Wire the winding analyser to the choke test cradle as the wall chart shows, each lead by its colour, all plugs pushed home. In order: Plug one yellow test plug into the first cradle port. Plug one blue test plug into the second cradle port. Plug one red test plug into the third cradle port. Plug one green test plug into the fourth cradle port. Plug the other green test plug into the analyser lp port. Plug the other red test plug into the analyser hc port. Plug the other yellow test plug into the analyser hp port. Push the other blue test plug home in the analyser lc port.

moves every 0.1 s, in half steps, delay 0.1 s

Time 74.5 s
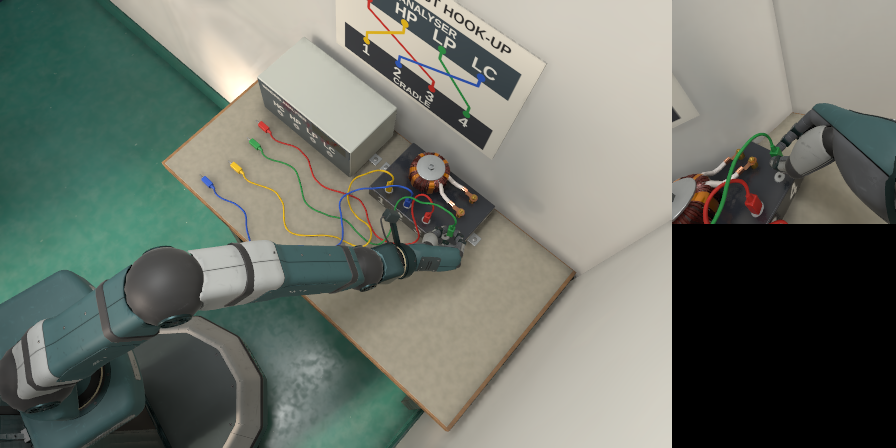C570 R558747342537559572589499455002t514534624i516558626m507544565e451661292

hold
R500502502
R500500500500500500500
R500500500t502505499
hold
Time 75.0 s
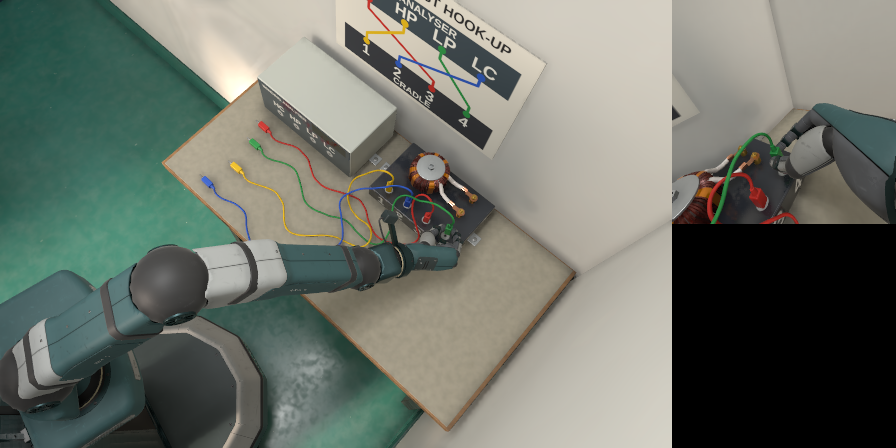C570 R558749342537557573589500455002t514534624i516558626m507544565e451662293

hold
hold
R498504502
R496510502502500500500
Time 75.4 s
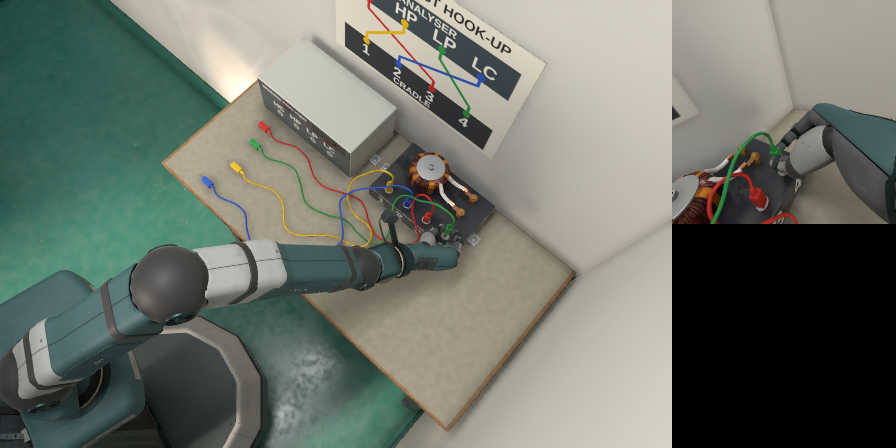C570 R558749342537557573589500455002t515533624i516558626m507544565e451662293

R498512502
R500510500
R500510500
R498512500
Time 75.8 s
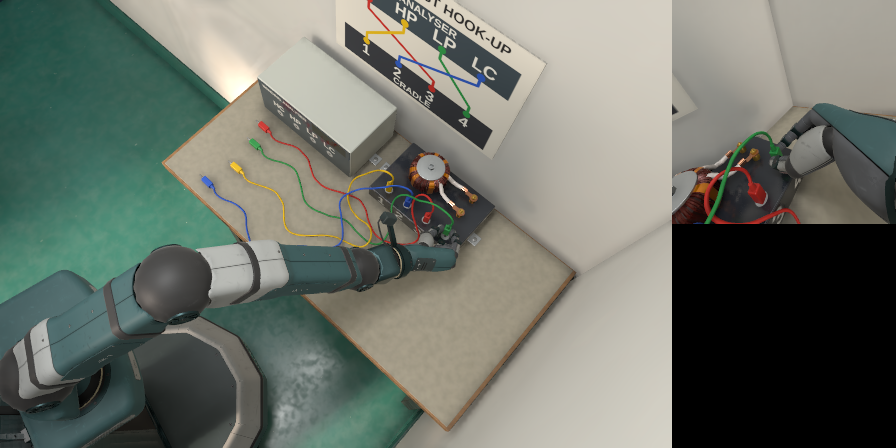C570 R557752343537557573589500454002t515534624i516558626m507544565e452663293

hold
hold
R500502500500500500500
hold
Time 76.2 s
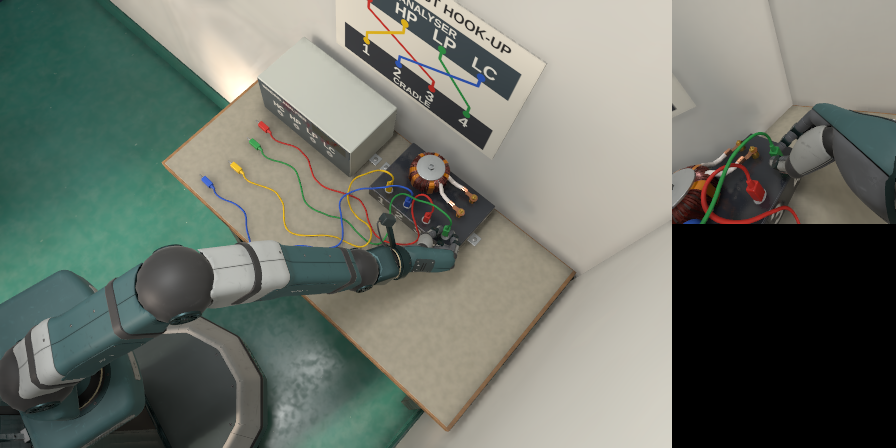C570 R557752343538557573589500454002t515534624i516558626m507544565e452663293

Rt501506498i501494498
Rt501507498i501492497
Rt501509498i501491497m500501498
Rt501506499i500495499
Rt501507498i501494498m499500500
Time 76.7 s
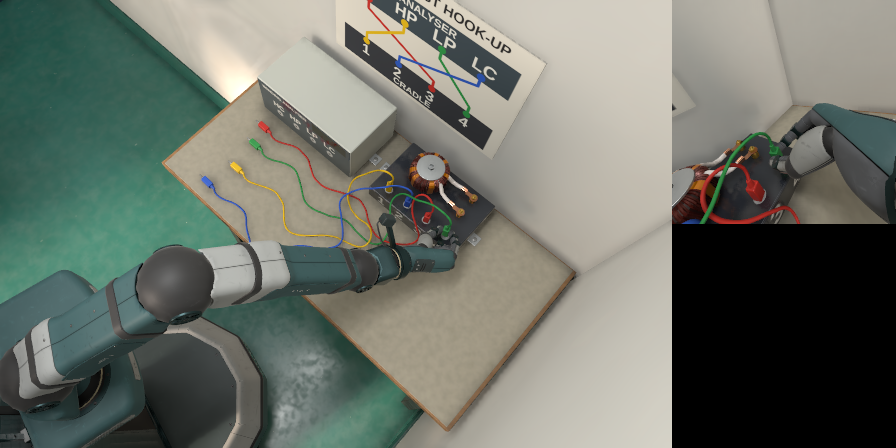C570 R557752343537557573589500454002t515534624i516557626m507545564e452663293

Rt501513496i502487495
Rt502520492i503480491m500500501
R502506500t502521492i503480491m500500499
R502512498t502516494i503485494m500501498
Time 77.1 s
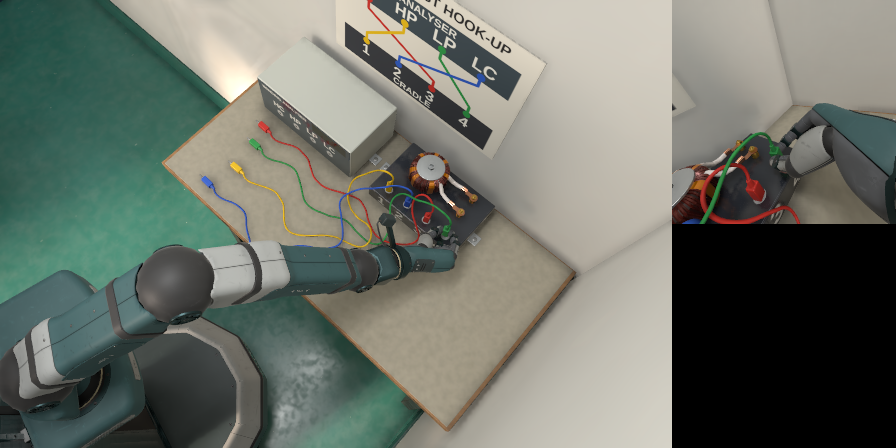C570 R557752343538557573589500454001t514535624i516556625m506545565e452664293

R502516498t502519493i503482492
R500518500500500500500t502522492i503479491
R500518500t503525490i505476489
R498520502t503528488i505474487
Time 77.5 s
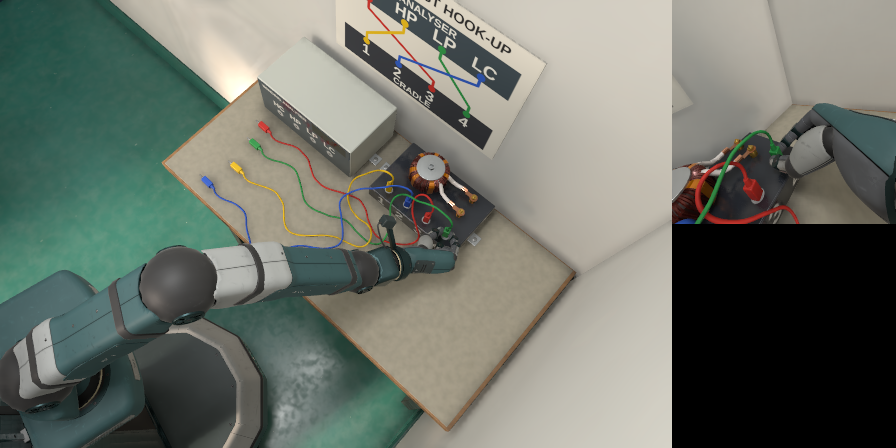C570 R558754342538556574589500454001t517535624i518557625m506545563e453665294

R500522502t502530486i504470484
R498524502500500502500
R498526502
R498522502
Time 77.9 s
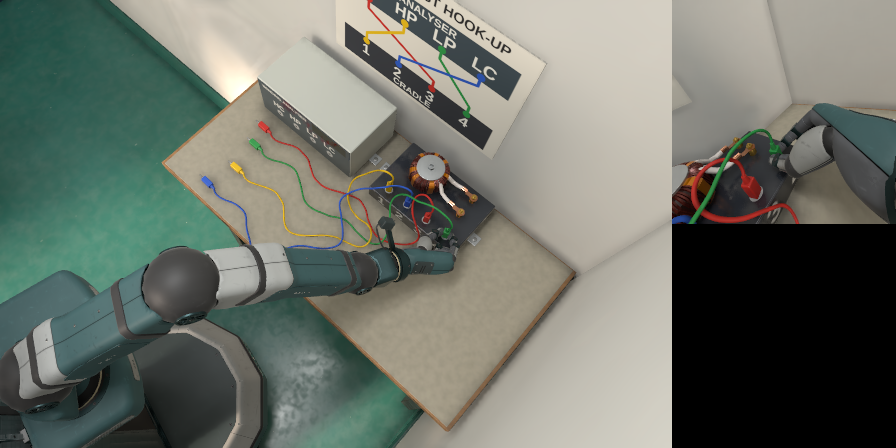C570 R558755342538555574589499454000t517536624i516557625m506545563e454666294

hold
hold
R498516502
R500510502
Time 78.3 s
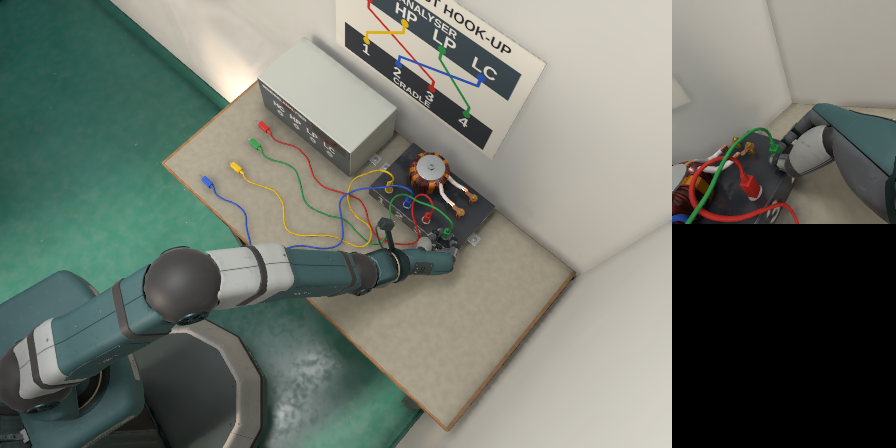C570 R558756342539555574589499454000t517536624i516557625m506545563e454666294

R500506502
R500502502
R500502500
R500502500
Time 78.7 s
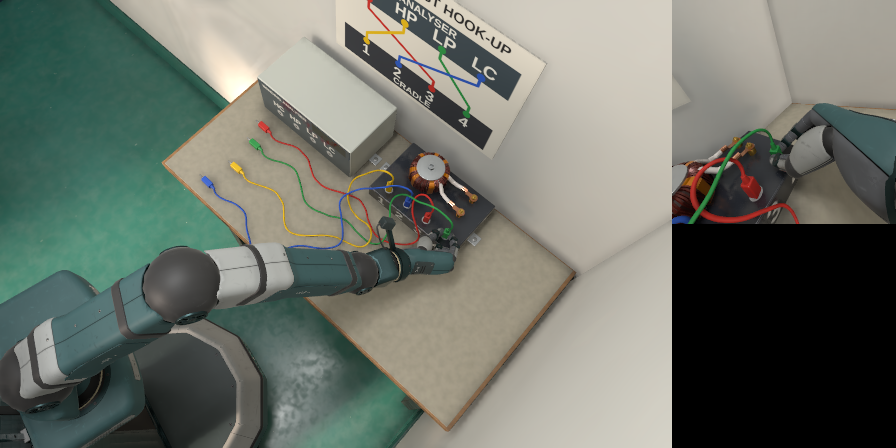C570 R558755342538556574589500454000t516536624i516557625m506545563e454666294

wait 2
Rt502515495i503484494
Rt501500500i500499500
Rt500498500i500502500
Rt500496500i499504500
Rt499494500i499507500m500500502
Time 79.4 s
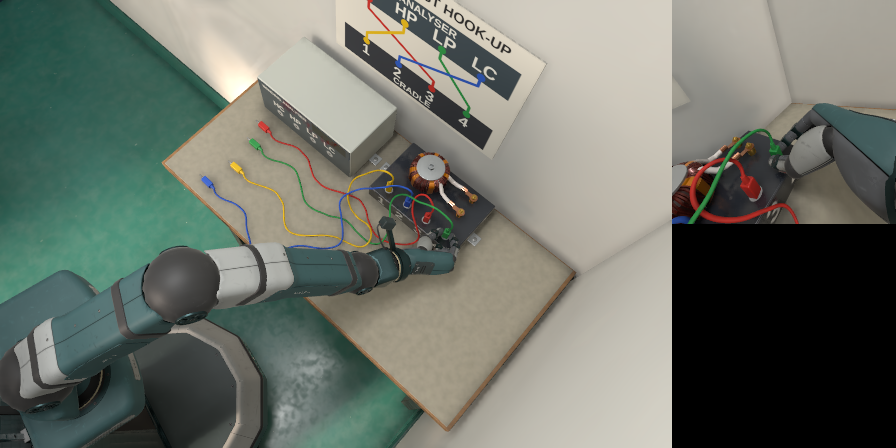C570 R558756342538556573589500454006t516532624i516561626m506545563e454666294

Ri499507499m500498507
Rt499497500i499504499m500499504
Ri500501500m500499507
R496496496m500500505
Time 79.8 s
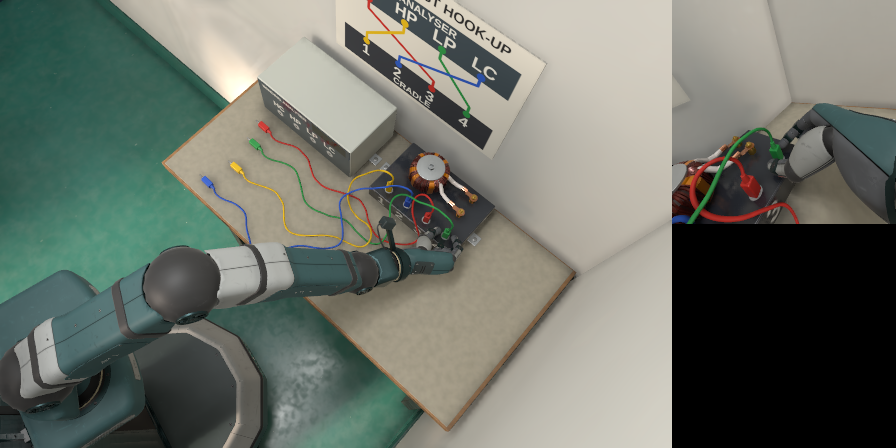C570 R558755342538556573589500454012t515528624i515566625m506544570e454666294

R492488485500502500500m500500505
R482478478
R473470475500502500500
R471470476500502500500m500500501
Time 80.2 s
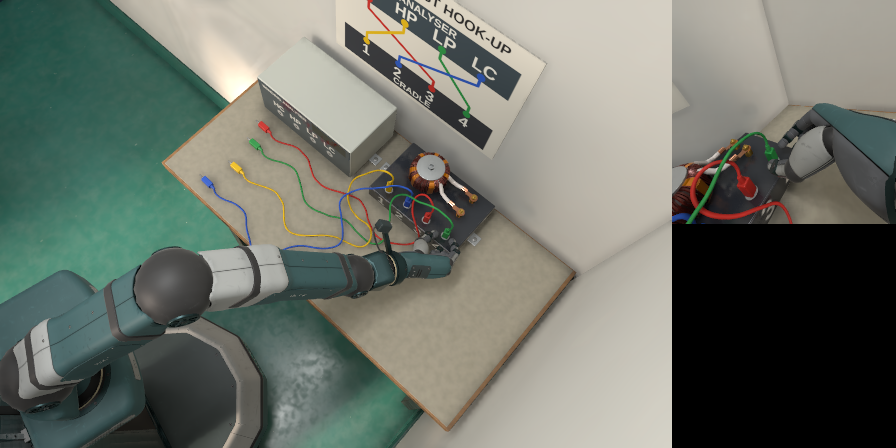C570 R553751338539556573588500453012t515528624i515566625m506544574e451660292

R476474481
R483482488
R493492495500500500500
hold
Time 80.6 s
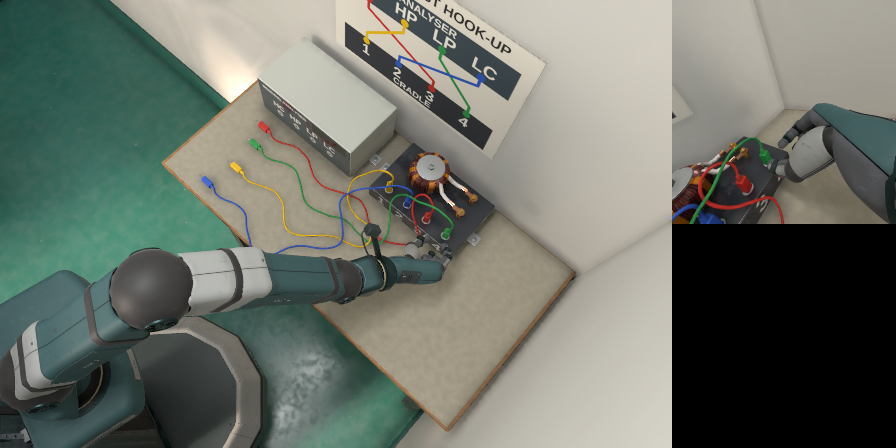C570 R550748335540556573588500452012t515528624i515566625m506544574e447656290

hold
hold
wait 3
R487480494498500502500t500499500i500501500
R469458488494498501500
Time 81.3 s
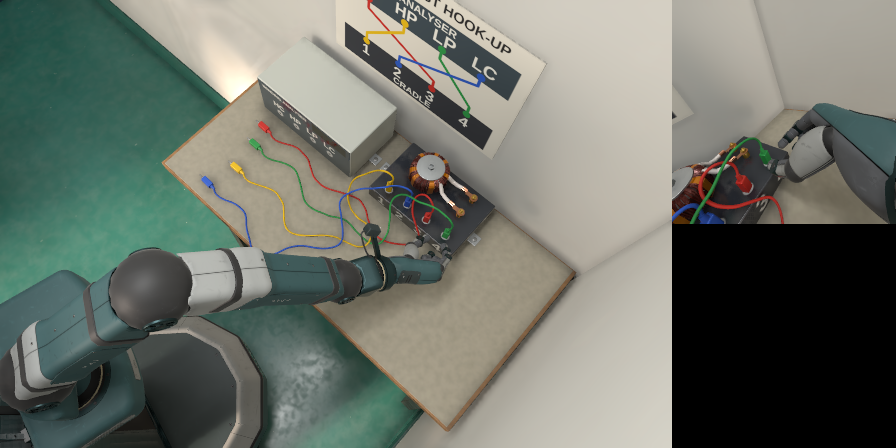C570 R550746335539557572588500452012t515528624i515566625m506544574e446654289

R449438486490494501500
R434434492486492502500
R424440511483486504500
R416452531483482504500
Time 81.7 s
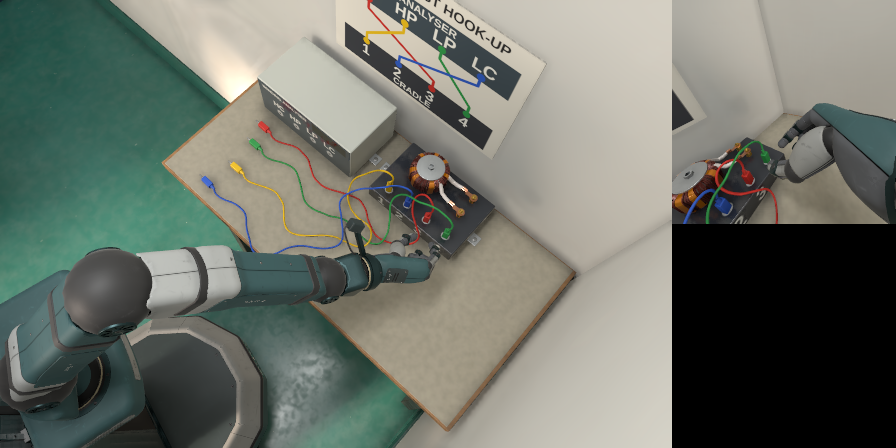C570 R537734334534564569591497458013t515527624i515566625m506544574e433642286

R414472548481478504500
R416488563481474504500
R419500573483472504500
R421504577486472502500
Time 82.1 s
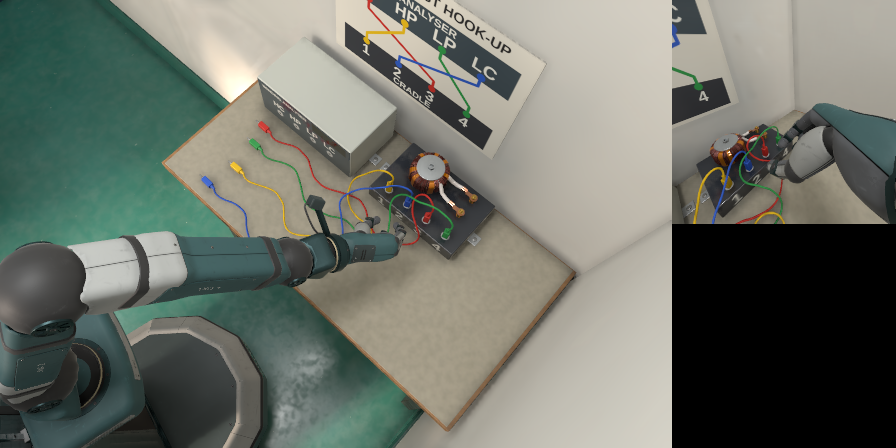C570 R521730343523572566596495472013t515527624i515566625m506544574e422636286

R420506579486472502500
R422506580486470502500
R422508580486470500500
R420508579486470500500
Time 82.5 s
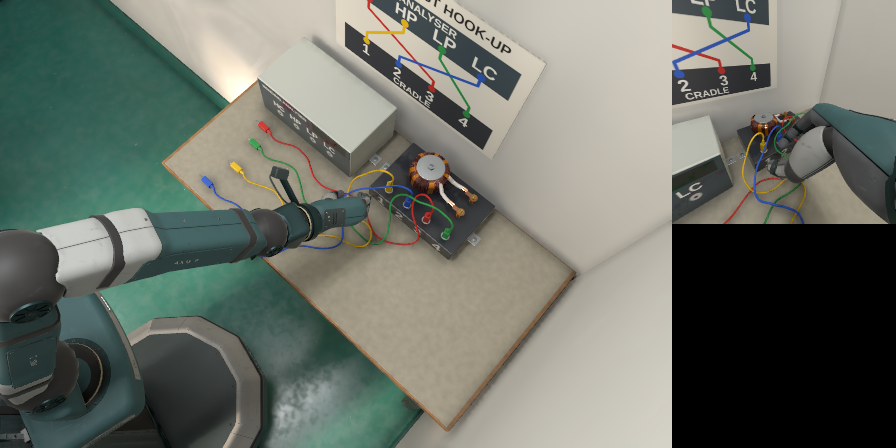C570 R505732358509579561600494493013t515527624i515566625m506544574e417634290

R421512577486470500500
R421516577486470500500
R419520577486468498500
R419524575486468498500
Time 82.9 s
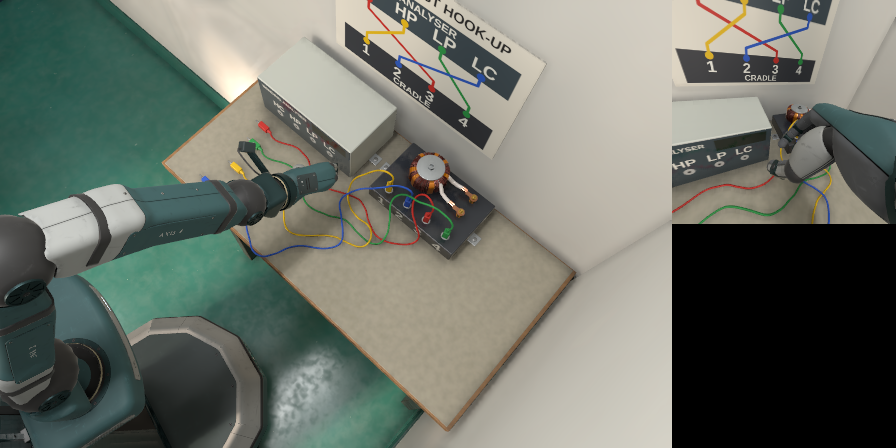C570 R488735373497585553599494516013t515527624i515566625m506544574e414635295

R421530571488470499500
R424540568488472499500
R427550560488472499500
R431556554488474497500
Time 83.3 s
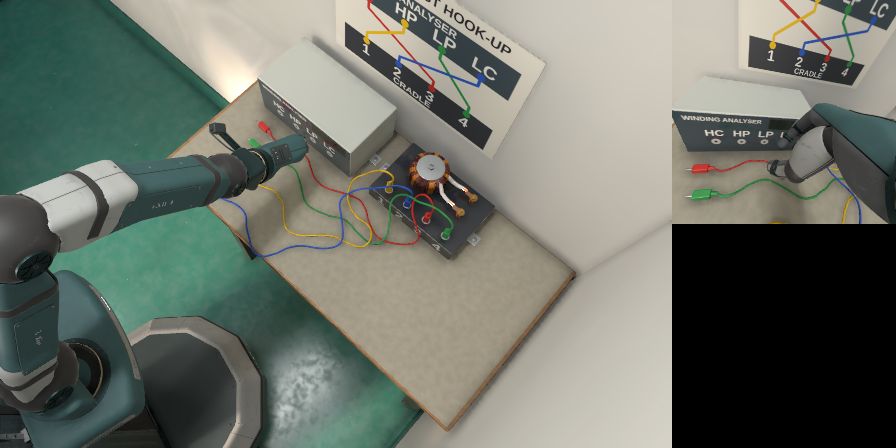C570 R472742387488590542593495537013t515527624i515566625m506544574e413638303

R440554545492478497500
R452548535494482497500
R463538524494488499500
R474528517496492500500
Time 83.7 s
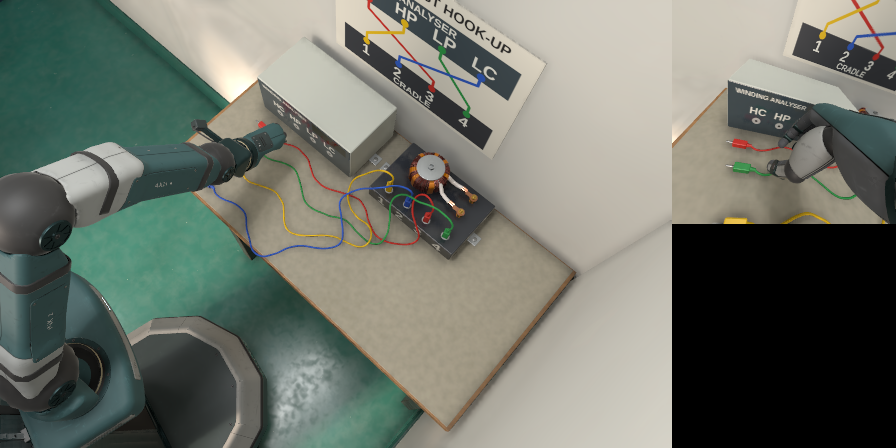C570 R460754395484593533585496552013t515527624i515566625m506544574e414642311

R485516510
R493504505500498500500
hold
hold
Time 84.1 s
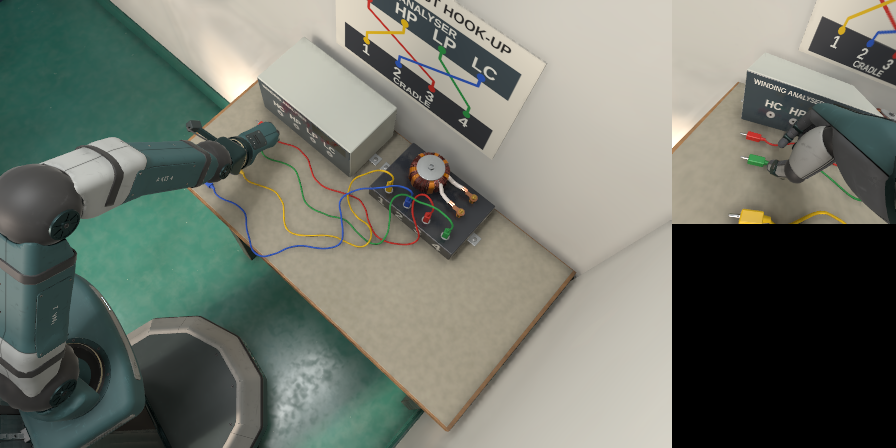C570 R458756397483593532584497554013t515527624i515566625m506544574e414643312

hold
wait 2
R495516507500496498500
R488532517498494498500
R488540519498494500500
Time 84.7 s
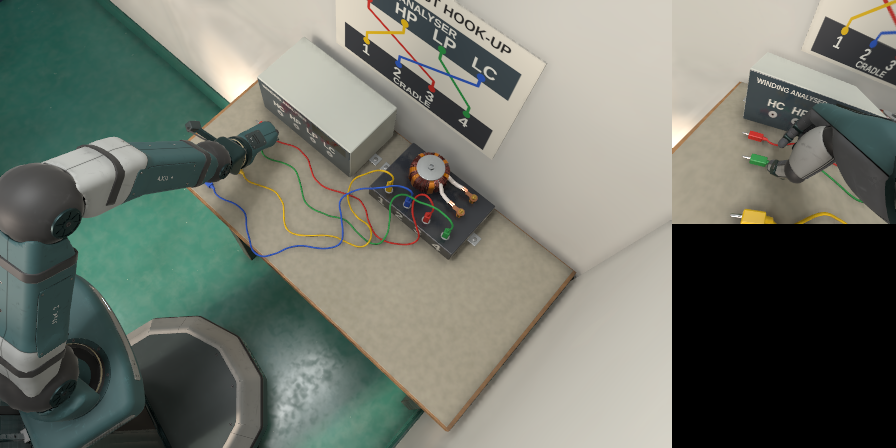C570 R456761399483593531583497556013t515527624i515566625m506544574e414645315

R490536517498496500500
R492528513500496500500
R495524507
R498514504
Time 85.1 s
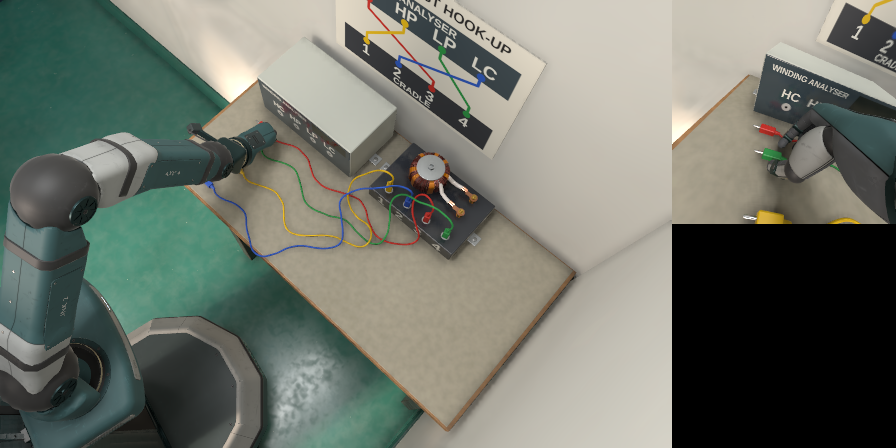C570 R455766401482594530581497558013t515527624i515566625m506544574e416649319

hold
Rt500500501
hold
Rt501500501
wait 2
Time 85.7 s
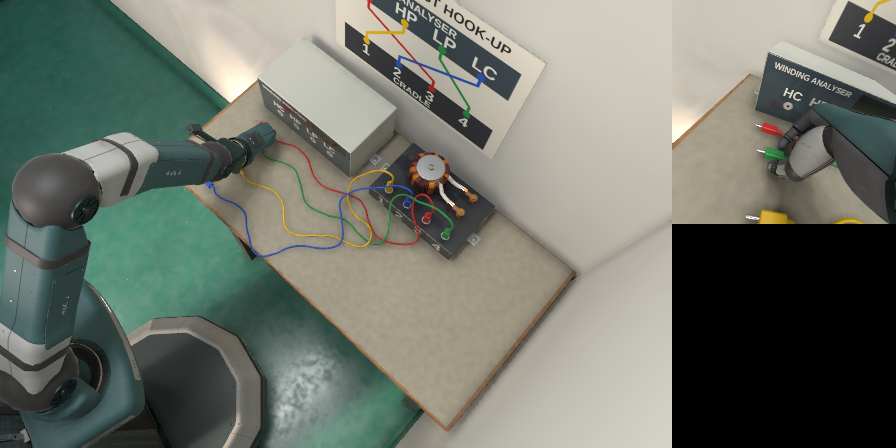C570 R455766401482594530581497558012t514528625i515566625m506544574e416649319

R500504500t501505500i500495500
hold
R502502500t501506500i500495500
Rt500506500i500494500
Rt500506500i500495500
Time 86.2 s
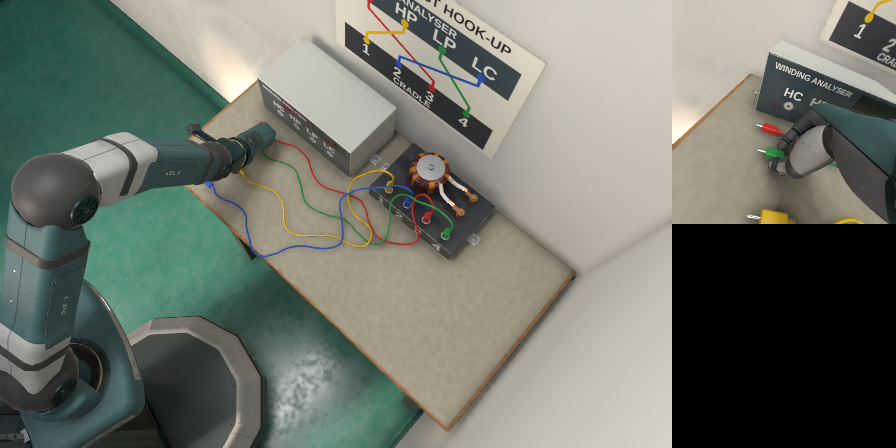C570 R455766401482594530581497558004t515533625i516560626m506544574e416649319

Rt500506500i501494500
Rt500504499i501496499
Rt500509497i501492497m500500498
Rt501514495i502488495m500500497
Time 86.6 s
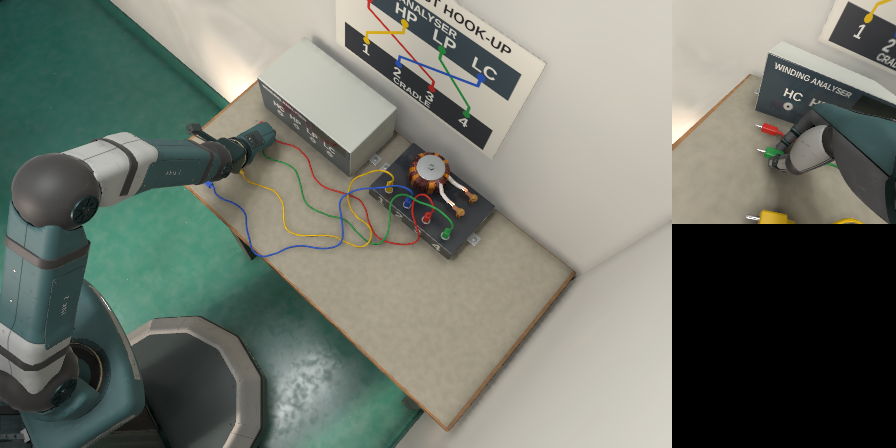C570 R455766401482594530581497558002t515533625i516558626m506544574e416649319

Ri502488495m500500497
Rt501515495i502487496m500500497
R502500500m500500497
R504486498499506506500m500500497
